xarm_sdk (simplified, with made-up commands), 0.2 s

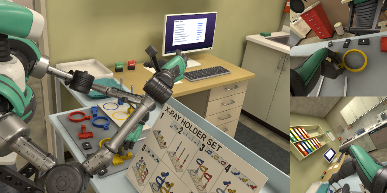R 559 -81 1292, -13 98 -16, 94 18 28, 96, tips 15 -12 123, 21 106 124, 4 106 125, -13 107 122, -28 104 102. L 452 38 844, -19 15 -97, 63 78 0, 15, tips 15 -32 124, 23 -62 125, 6 -61 125, -10 -40 62, -21 -39 56. Base. Camera 295 -970 1614, 21 87 -45, 98 -20 8
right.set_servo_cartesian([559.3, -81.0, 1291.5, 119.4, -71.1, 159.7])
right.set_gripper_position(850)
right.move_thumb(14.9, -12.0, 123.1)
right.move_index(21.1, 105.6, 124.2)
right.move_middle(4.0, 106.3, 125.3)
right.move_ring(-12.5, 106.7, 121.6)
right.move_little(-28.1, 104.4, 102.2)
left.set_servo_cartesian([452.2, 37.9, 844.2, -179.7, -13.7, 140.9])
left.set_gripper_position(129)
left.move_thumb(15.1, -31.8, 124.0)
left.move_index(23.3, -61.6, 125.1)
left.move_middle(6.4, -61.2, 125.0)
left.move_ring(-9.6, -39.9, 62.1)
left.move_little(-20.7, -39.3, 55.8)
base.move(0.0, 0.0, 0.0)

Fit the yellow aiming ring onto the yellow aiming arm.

right.set_servo_cartesian([559.3, -80.7, 1291.4, 119.5, -71.1, 159.7])
left.set_servo_cartesian([452.2, 37.8, 844.2, -179.7, -13.7, 140.9])
left.set_gripper_position(3)
left.move_thumb(16.0, -44.9, 120.3)
left.move_index(22.4, -55.7, 123.4)
left.move_middle(6.4, -55.3, 122.5)
left.move_ring(-9.6, -39.9, 59.1)
left.move_little(-20.2, -39.9, 54.1)
